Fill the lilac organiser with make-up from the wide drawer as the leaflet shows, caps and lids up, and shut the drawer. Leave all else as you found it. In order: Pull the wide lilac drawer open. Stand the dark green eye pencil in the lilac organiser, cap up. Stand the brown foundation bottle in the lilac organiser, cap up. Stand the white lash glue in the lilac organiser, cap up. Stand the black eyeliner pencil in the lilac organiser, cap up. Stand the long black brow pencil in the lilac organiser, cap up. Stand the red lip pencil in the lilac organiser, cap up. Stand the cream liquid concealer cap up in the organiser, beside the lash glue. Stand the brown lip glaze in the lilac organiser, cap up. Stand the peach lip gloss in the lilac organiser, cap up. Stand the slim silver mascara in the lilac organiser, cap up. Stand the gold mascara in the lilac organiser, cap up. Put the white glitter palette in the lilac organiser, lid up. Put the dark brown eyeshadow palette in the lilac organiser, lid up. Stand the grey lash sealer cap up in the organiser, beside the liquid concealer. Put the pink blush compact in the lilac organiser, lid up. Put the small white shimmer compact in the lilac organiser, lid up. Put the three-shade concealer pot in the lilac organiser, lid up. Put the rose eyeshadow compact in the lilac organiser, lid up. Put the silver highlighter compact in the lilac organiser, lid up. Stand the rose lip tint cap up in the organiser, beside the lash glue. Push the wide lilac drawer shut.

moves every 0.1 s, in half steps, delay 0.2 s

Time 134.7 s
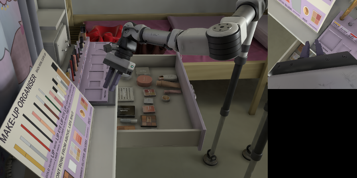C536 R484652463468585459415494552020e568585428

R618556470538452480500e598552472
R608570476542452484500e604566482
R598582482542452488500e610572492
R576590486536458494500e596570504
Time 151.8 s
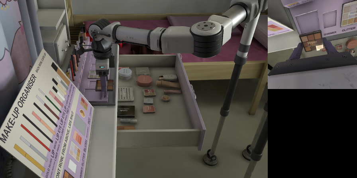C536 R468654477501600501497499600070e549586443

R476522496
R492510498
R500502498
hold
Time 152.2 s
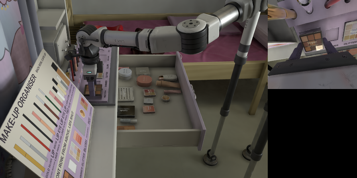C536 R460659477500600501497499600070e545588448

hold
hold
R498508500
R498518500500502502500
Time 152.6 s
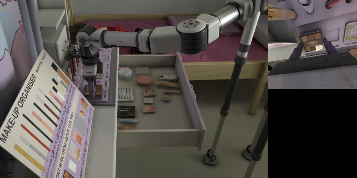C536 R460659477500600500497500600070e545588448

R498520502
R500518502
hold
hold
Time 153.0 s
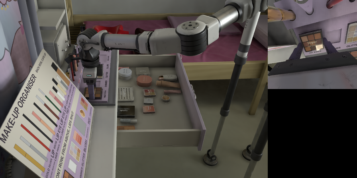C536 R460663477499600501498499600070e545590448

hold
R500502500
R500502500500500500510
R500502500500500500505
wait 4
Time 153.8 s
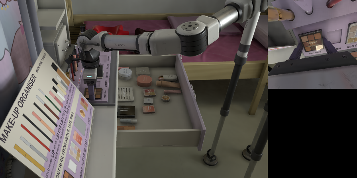C536 R460663477499600501498499600075e545590448

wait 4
R500496500
R506474500
R512454500502494498500
R526458500506478496500
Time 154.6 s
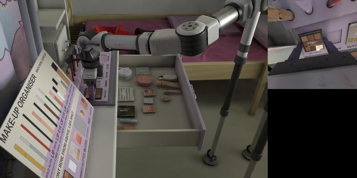C536 R460661477499600500498500600075e545589447

R538476500508460496500
R546492500510448494500
R550498500512442492500e544522466
R552500502514440492500
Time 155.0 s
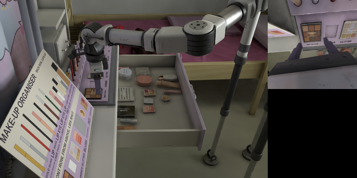C536 R468655477501600506471495596075e551588441

R552502502514438492500
R552502500512438492500
R552500502512440492500
R550500502514440492500
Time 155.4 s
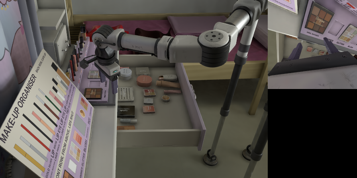C536 R479655477502599517431489572075e562593434

R550500500514440492500
R550500500514440490500
R548500500512438490500
R548502500512438492500
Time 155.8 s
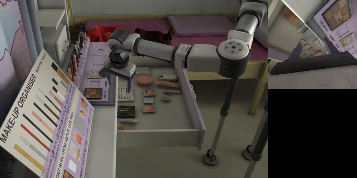C536 R490655477498596526406489533075e575598427

R548500500514440492500e574534486
R548502500514440492500
R544504498512440494500
R536512498512440498500
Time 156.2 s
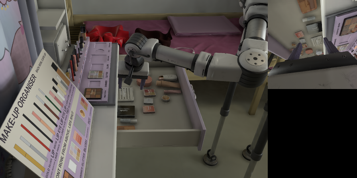C536 R501656477490594533401494486075e591604424

R530518498512440500500
R522526496510438502500e570546514
R514534496510438504500e566554524
R508540496508440508500e564558532
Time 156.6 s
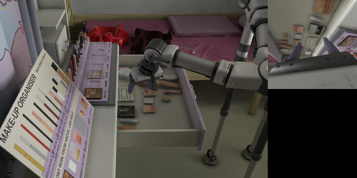C536 R508660476472591532421497438075e607612425

R504542494506440510500e562560540
R502544494506440512500e558564548
R504546494506440510500e554566556
R504546492506440510500e550568566
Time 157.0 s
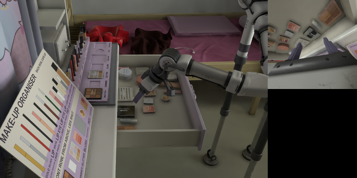C536 R509670474453586520457497410075e621626434

R500546492506442510500
R488554496504456508500
R474562498502474504500
R468560500
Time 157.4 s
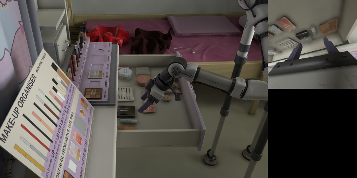C536 R508679473444582505491500400075e628639448

R470550502500498500500
R480528502
hold
hold
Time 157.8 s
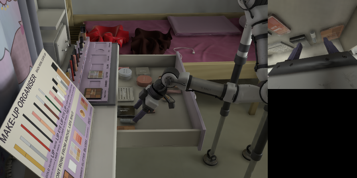C536 R502690473443582503496500400075e623643452

hold
R498506496500500500460
R496510492500500502460
R496512494500500502460
R496514494e500506506
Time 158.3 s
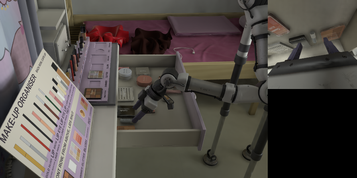C536 R502691472443582503496500400075e623643452

R498520496e498506508
R498526498500500500461e500506506
R500530500e500504506
R500528500e500504506
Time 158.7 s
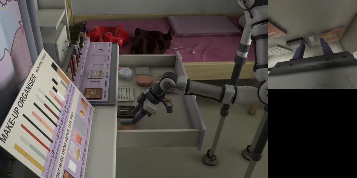C536 R501694471442582502496500400039e623644453

R500518500e500502504
Re500502502
hold
hold
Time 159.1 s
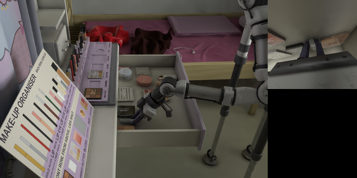C536 R501698471442581503496500400022e623645454

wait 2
R502506498500500498496
hold
R502506500500500498496
hold
R500506500500500498496
hold
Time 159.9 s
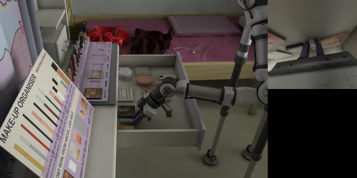C536 R501698471442581503496500400017e624645454

R500506500500500498496
hold
R500506500500500498505
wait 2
R504480500
R508452500
R510428506498504498500
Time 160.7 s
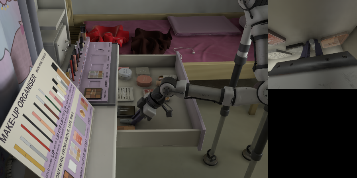C536 R501698471442582503496500400017e624645453

R512420520494512496500
R514424550486532488500e466472462
R516434582480552478500e430466454
R516442604472566472500
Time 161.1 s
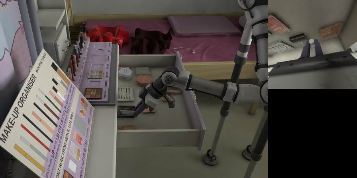C536 R504683475445583504489497401017e621640447

R516446614468574470500
R518446618468576468500
R518446618468576468500
R516446616468578468500
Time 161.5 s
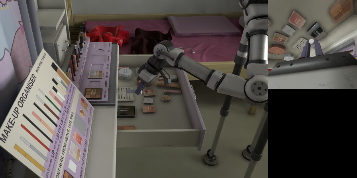C536 R507670497467594507440484421017e592629439

R510446612468578470500e308386544
R494450606466576478500e312352562
R474452600466574488500e336356592
R450458594464574498500
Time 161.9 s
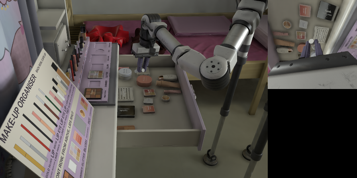C536 R510657525491599491403489480017e552605448

R430460586464574508500
R408466580466574518500
R390470576468574526500
R380470574468574530500
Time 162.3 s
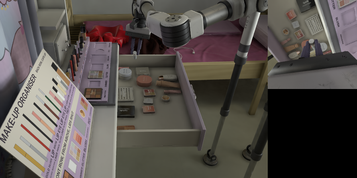C536 R498649542480595474405489530017e529585473

R378470574468576532500
R378470576468578532500
R378470578470576532500e490472554
R382472576472574532500
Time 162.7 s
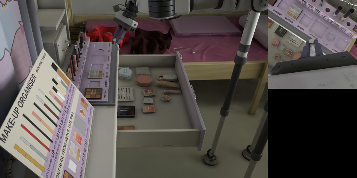C536 R473642559446580473440486579017e523572491

R392480568474568528500
R408492546482548520500
R422506522490526512500
R436518504496512506500
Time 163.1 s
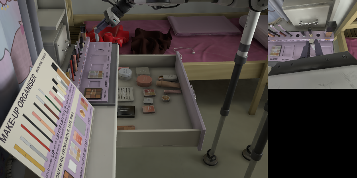C536 R449637575422562493489497599017e522569500

R448520498
R470514494
R490508494
hold
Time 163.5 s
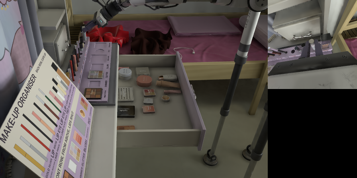C536 R435639577419559497497500600017e522572504

hold
hold
hold
R500502500
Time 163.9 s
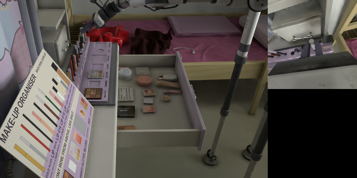C536 R435640577419559498497500600017e522572504

hold
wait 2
R500508500
R500518502
R500522502498500500500
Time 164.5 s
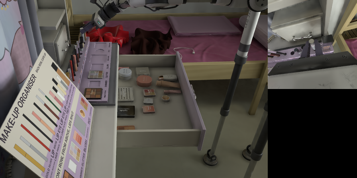C536 R435641577419559497497500600017e522573504

R500520500
R502524500
R502532500
R500536500
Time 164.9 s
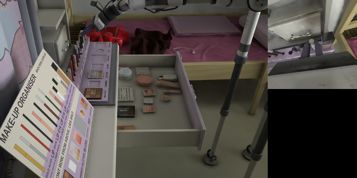C536 R435645577419559497496500600017e522576506

R500532500
R502518500
hold
R500506500
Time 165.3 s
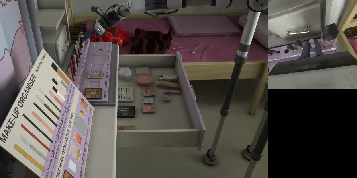C536 R435651577419558497496500600017e522580507

hold
R500506500500500498510
R500506500500500498505
hold
hold
